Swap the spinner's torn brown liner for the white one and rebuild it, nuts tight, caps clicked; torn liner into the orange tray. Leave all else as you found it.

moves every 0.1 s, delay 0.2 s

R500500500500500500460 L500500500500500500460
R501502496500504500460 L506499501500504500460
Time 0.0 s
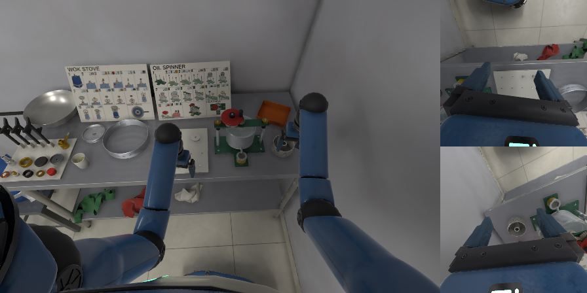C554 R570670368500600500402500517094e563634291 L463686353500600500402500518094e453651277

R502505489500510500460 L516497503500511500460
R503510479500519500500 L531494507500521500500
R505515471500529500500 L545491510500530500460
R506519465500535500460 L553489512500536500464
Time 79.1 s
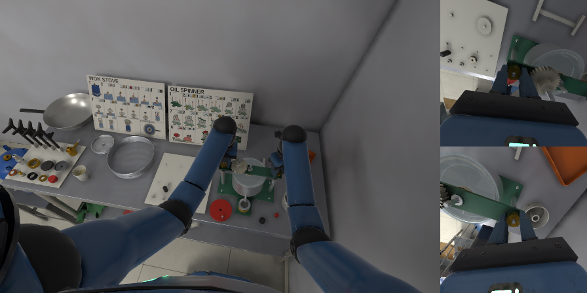C554 R560693356500600500593500536027e558644277 L506693366500600500600500493027e471642294

R501500500501474500500 L500499500500474500500
R501499500500454500500 L500499500500455500500
R501499500500446500500 L500499500500447500500
R501499500500445500500 L500499500500445500500
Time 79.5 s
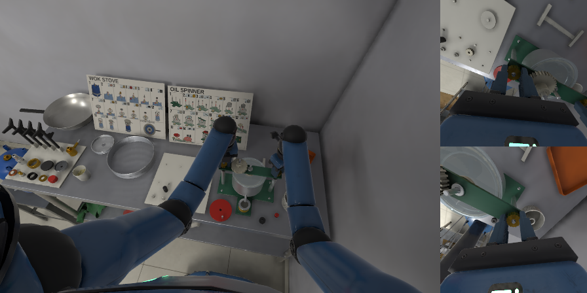C554 R560693356500600500580500560027e558644277 L506693366500600500598500521027e471642294

R501499500500445500500 L500499500500445500500
R501499500500445500500 L500499500500445500500
R501499500500445500500 L500499500500445501500
R501499500500444500500 L500499500500446501500
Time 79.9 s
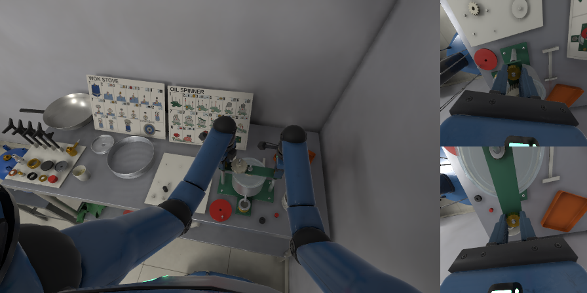C554 R560693356500600500509500600027e558644277 L506692366500600500549500587027e471642294

R501499500500444500500 L500499500500446501500
R501499500500445500500 L500499500500445501500
R501499500500445500500 L500499500500445501500
R501499500500444500500 L500499499500445501500
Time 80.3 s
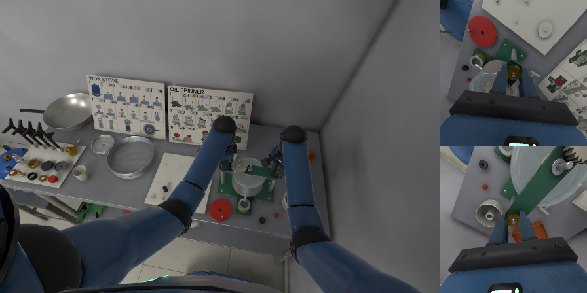C554 R560693356500600500431500573027e558644277 L506692366501600500468500595027e471642294

R501499500500445500500 L500499499500445501500
R501499500500445500500 L500499499500445501500
R501499500500444500500 L500499499500446501500
R501499501500444500500 L500499499500446501500
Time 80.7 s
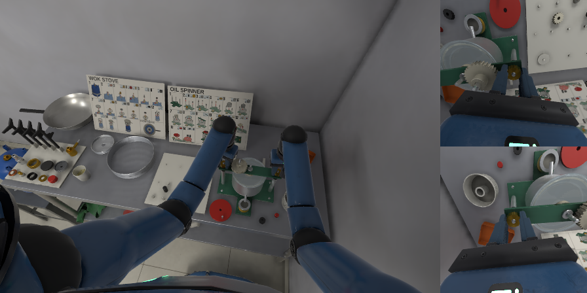C554 R560693356500600500400500497027e558644276 L506692366501600500408500538027e471642294

R500499500500445500500 L500499499500445501500
R500499500500445500500 L500499499500445501500
R500499500500445500500 L500499499500445501500
R500499500500446500500 L500499499499445501500
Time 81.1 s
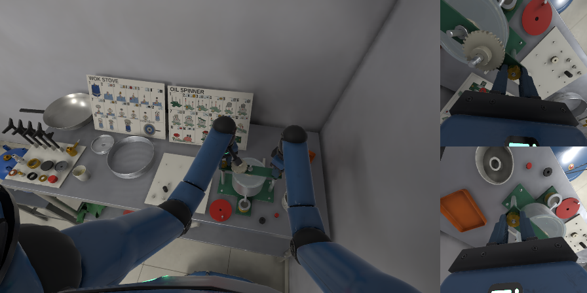C554 R560692356500600500437500423027e558644277 L506692366500600500410501456027e471642294

R500499500500446500500 L500499499499446501500
R500499500500445500500 L500499499500446500500
R500499500500445500500 L500499499500445500500
R500499500500445500500 L500499500499445500500
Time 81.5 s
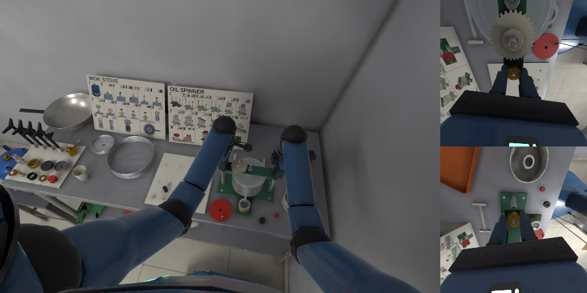C554 R560692356500600500516500401027e558644277 L506692366500600500473500404027e471642294

R500499500500445500500 L500499500500445500500
R500499500500451500500 L500499500500451501500
R500499500500471500500 L500499500500471500500
L500499500500491500500
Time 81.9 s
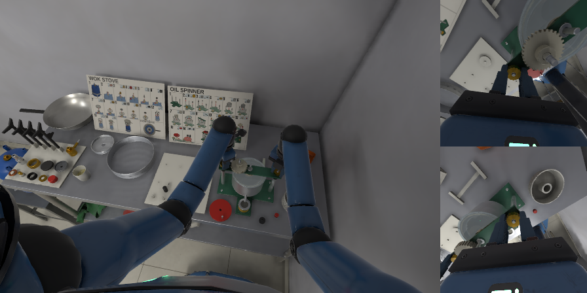C554 R560692356500600500584500445027e558644277 L506692366500600500553500415027e470642294

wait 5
L500498500
hold
hold
R500499500500500500510 L500498500500500500510
R500499500500500500509 L500498500500500500509
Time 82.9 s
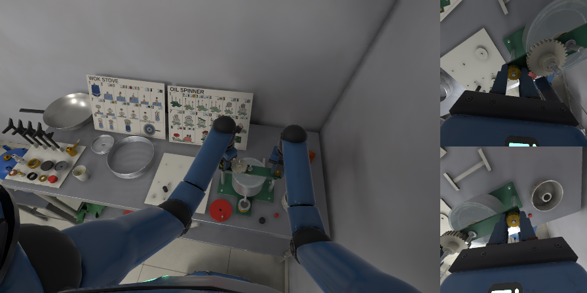C554 R560692356500600500591500459027e558644277 L506692366500600500566500425027e471642294

hold
hold
hold
hold
R500500499500505500500 L500500499500505500500
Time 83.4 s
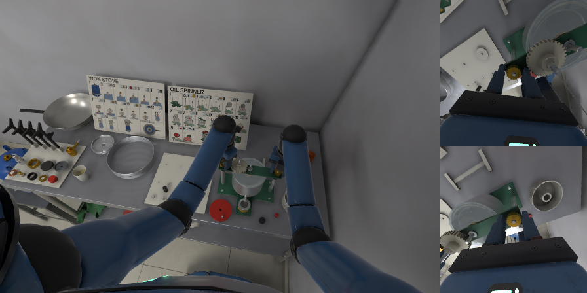C554 R560692356500600500591500459036e558644277 L506692366500600500566500425037e471642294

R500500499500525500500 L500500499500526500500
R500500499500545500500 L500500500500546500500
R500500500500554500500 L500500500500553500500
R500500500500555500500 L500500500500554500500
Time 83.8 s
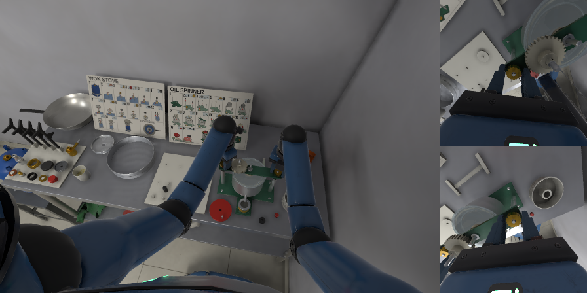C554 R560692356500600500583500444036e558644277 L506692366500600500552500414036e471642294

R500500500500555500500 L500500500499555500500
R500500500500554500500 L500500499499555500500
R500500499500554500500 L500499500500554500500
R500500499500555500500 L500499500500554499500
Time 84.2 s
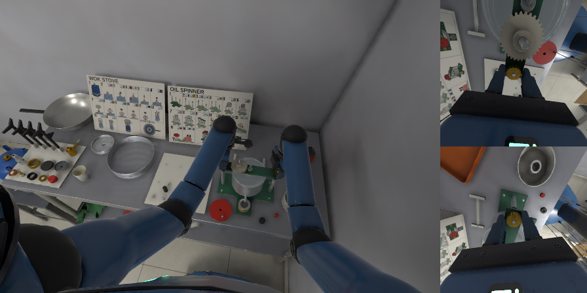C554 R560692356500600500514500401036e558644277 L506692366500600500471500404036e471642295

R500499500500555500500 L500500499500555499500
R500499500500554500500 L500500499500555500500
R500500500500555500500 L500500500500555500500
R500500500500555500500 L500500500500555500500
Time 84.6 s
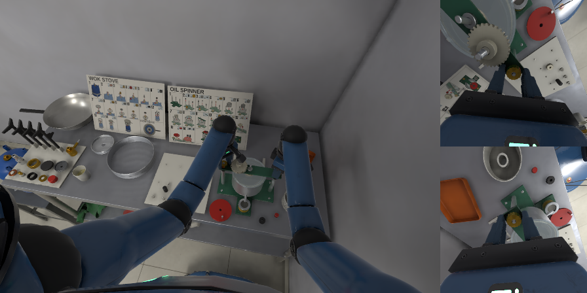C554 R560692356500600500436500423036e558644277 L506692366500600500409500458036e470642294

R500500500500554500500 L500500500500554500500
R500499499500554500500 L500499500500554500500
R500499499500555500500 L500499500500555500500
R500500500500555500500 L500499500500555500500
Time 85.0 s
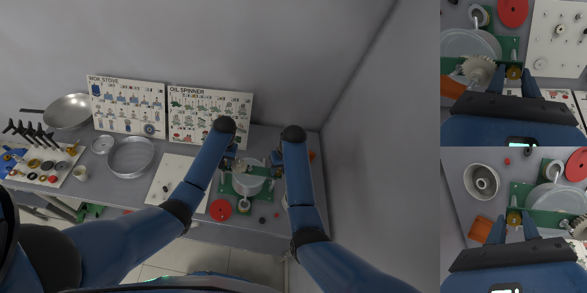C554 R560693356500600500400500497036e558644277 L506692366500600500408500540036e471642294

R500500500500555500500 L500500500500555500500
R500500500501555500500 L500500500500555500500
R500499500501554500500 L500500499500554500500
R500499499500554501500 L500499499500554500500
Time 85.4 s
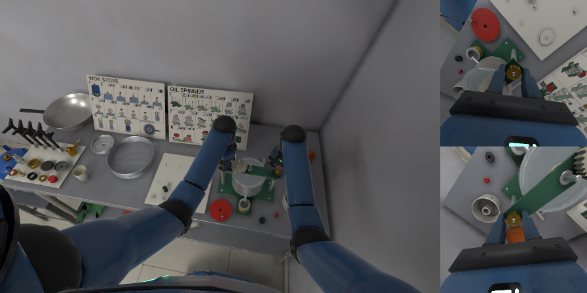C554 R560693356500600500432501573036e558644277 L506692366500600500469500595036e471642294

R500500500500555501500 L500499500500555500500
R500500500500555500500 L500500500500555500500
R499499500500555500500 L500500500500554500500
R499499500500555500500 L500500500500554500500
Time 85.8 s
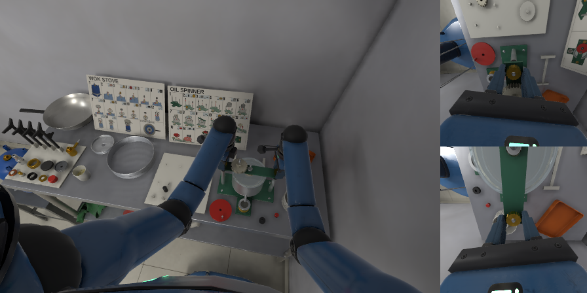C554 R560692356500600500510500600036e558644277 L506692366500600500551500586036e471642294

R500500500500554500500 L500500500500555500500
R500500499500549500500 L500499499500550500500
R500500499500529500500 L500499499500529500500
hold
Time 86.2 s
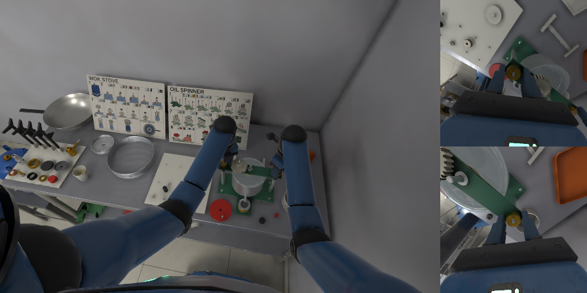C554 R560692356500600500581500559036e558644277 L506692366500600500598500519036e471642294

L499500500
R500499500500500500500
hold
hold
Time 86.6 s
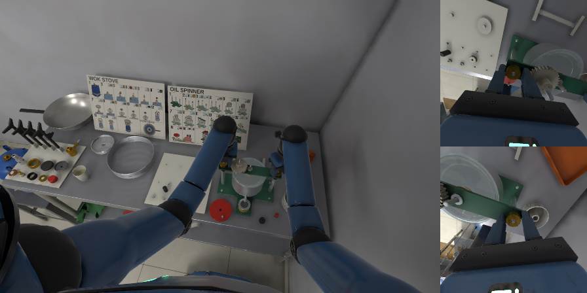C554 R560692356500600500593500536036e558644277 L506692366500600500600500494036e471642294

R500500500500500500464 L500500500500500500464
hold
hold
hold
hold
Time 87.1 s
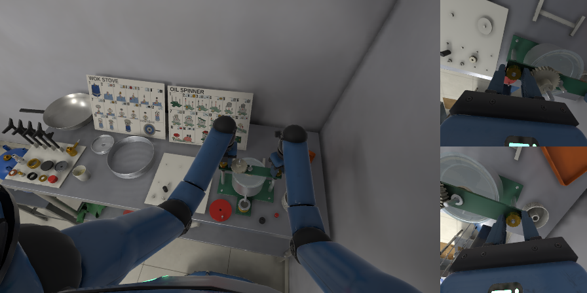C554 R560692356499600500593501536028e558644277 L506692366500600500600500494035e471642294

R501499500500485499500 L500499500500486500500
R501499500500462499500 L500499500500463500500
R501499500500449500500 L500499500500449500500
R501499500501446500500 L500499500500446500500
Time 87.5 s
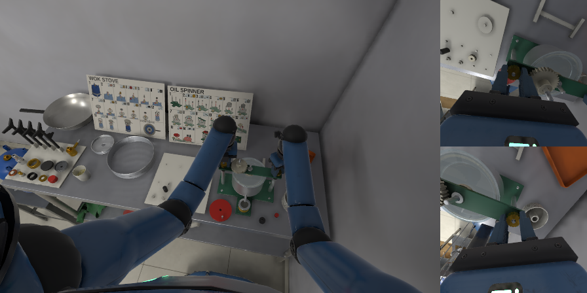C554 R560692356500600500589500545027e558644277 L506692366500600500600500503027e471642294

R501499500501445500500 L500499500500445500500
R501499500500445500500 L500499500500445500500
R501499500500445500500 L500499500500446501500
R501499500501445500500 L500499500500446501500
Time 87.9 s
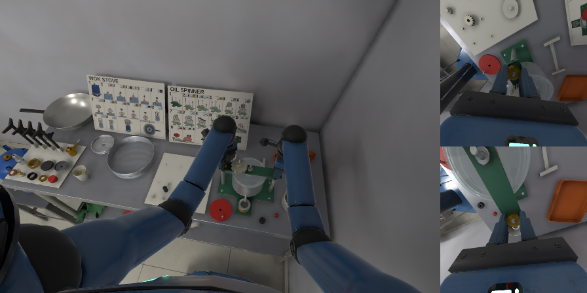C554 R560692356500600500529500596027e558644277 L506692366500600500566500575027e471642294

R501499500500445500500 L500499500500445500500
R501499500500445500500 L500499500500445501500
R501499500501445500500 L500499500500445501500
R501499500500445500500 L500499500500445500500
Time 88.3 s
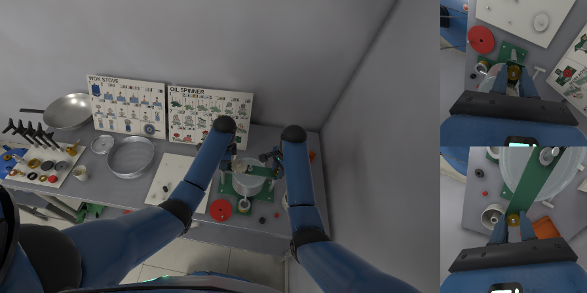C554 R560692356500600500448500585027e558644277 L506692366500600500488500599027e471642294

R501499500500445500500 L500499500500445501500
R501499500500445500500 L500499500500445501500
R501499500500445500500 L500499500500446501500
R501499500500445500500 L500499500500446501500
